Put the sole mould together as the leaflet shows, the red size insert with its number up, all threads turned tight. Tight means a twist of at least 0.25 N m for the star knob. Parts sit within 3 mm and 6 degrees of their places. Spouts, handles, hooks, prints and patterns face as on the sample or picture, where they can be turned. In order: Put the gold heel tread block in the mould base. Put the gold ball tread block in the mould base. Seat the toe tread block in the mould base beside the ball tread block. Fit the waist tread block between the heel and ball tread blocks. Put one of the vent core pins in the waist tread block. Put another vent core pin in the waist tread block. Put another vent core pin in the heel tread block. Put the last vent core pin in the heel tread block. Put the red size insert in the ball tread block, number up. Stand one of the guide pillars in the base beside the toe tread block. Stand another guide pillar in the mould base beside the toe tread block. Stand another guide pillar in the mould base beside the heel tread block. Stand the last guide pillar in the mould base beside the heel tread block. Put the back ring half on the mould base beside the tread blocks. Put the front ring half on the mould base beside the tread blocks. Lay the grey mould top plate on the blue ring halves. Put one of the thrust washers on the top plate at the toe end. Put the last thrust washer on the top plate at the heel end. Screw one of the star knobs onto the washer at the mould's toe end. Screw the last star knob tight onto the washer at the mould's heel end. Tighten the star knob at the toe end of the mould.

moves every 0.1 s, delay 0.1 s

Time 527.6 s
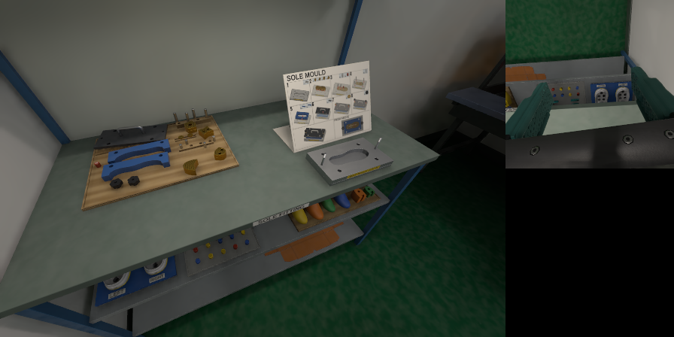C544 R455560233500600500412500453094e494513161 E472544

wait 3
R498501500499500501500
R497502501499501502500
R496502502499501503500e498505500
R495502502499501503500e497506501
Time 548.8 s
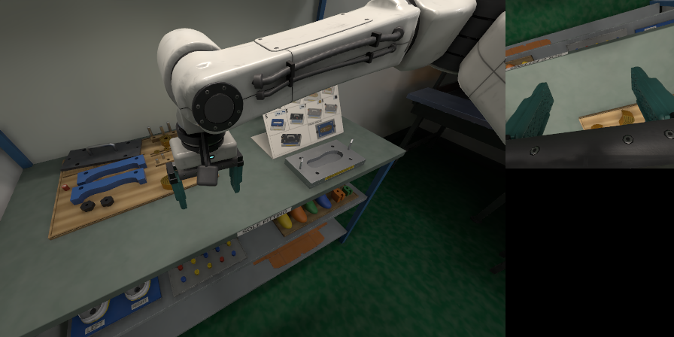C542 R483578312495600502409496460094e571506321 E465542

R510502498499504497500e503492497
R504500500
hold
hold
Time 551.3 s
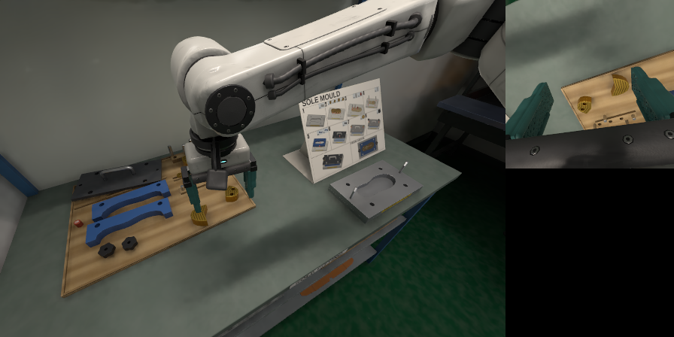C542 R488579311500600500406500466094e571503321 E465542

B538507500
B537506500
B536506500
B534506500
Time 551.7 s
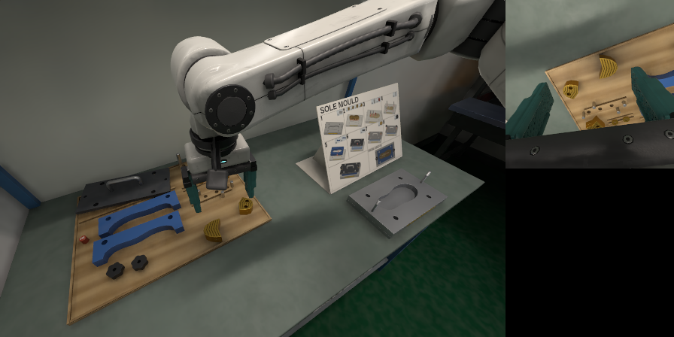C542 R488579311500600500406500466094e572503319 E465542

B532505500
B530505499
B527504499
B525504500
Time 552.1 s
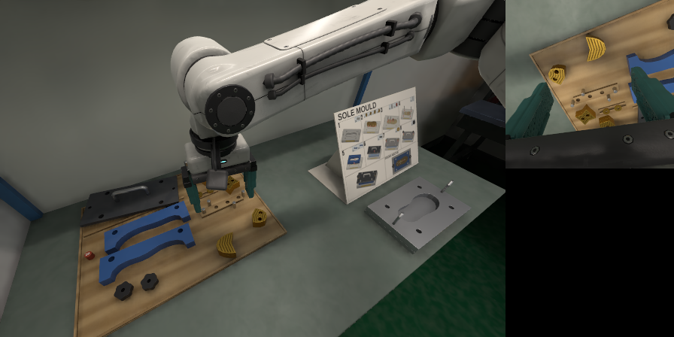C542 R488579311500600500406500466094e572503319 E465542

B522504500
B519503500
B515503500
B512502500
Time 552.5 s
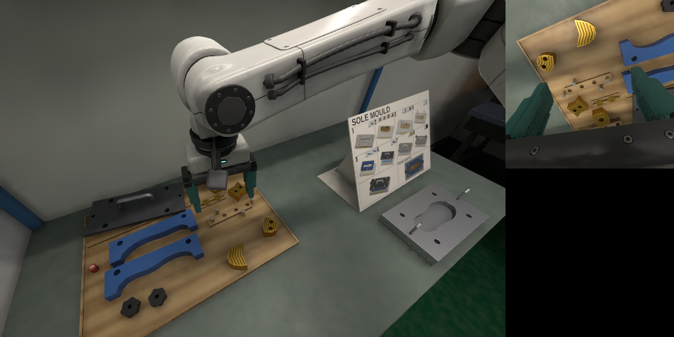C542 R488579311500600500406500466094e572503319 E465542

B509501500
B505501500
hold
hold
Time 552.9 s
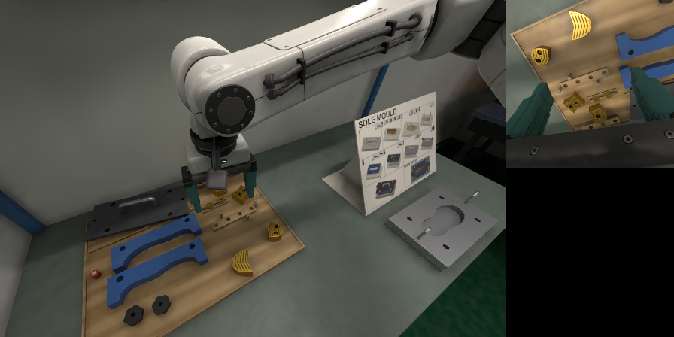C542 R488579311500600500406500466094e572503319 E465542

hold
hold
R501501500500499500471
R506506502500494500500
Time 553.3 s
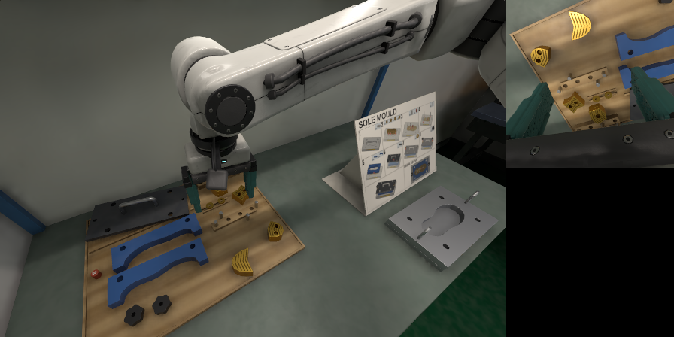C542 R488579311500600500406500466094e572503319 E465542

R512514504500488500500
R519524507500480500500
R525531510500474500500
R530537512500470500500e528523499
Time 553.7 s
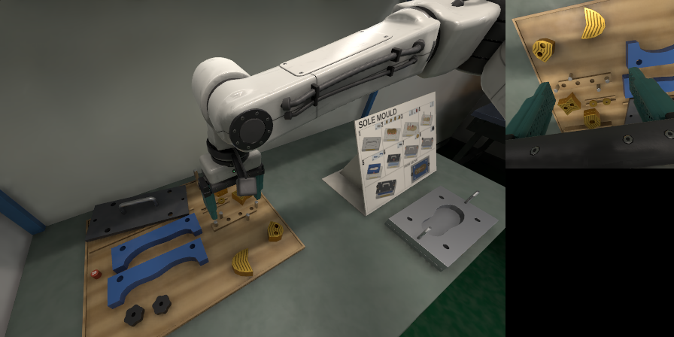C542 R495587314500600500416500445084e577507320 E465542

R533540513500468500500e528523497
R534541514500468500500e529523495
R533540513500468500500e527522494
R530536511500470500500e525519493
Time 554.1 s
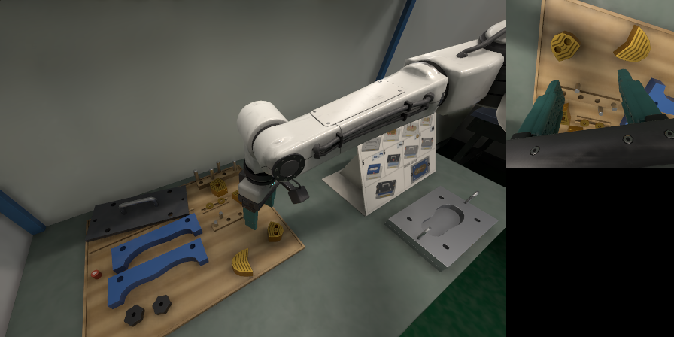C542 R509604320500600499450500413065e589518319 E465542

R526531510501474500500e518514494
R519523508501481500500
R512514505500487500500
R506507502500493500500
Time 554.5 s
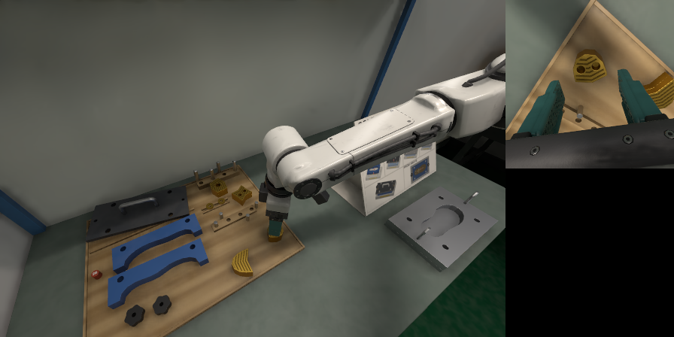C542 R518617324500600500482500402065e597525316 E465542

hold
hold
R500500500
R500501500
R500507499
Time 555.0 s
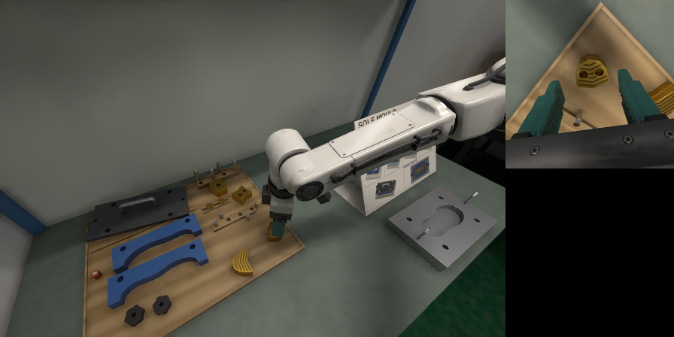C542 R519618324500600500486500401065e598526316 E465542

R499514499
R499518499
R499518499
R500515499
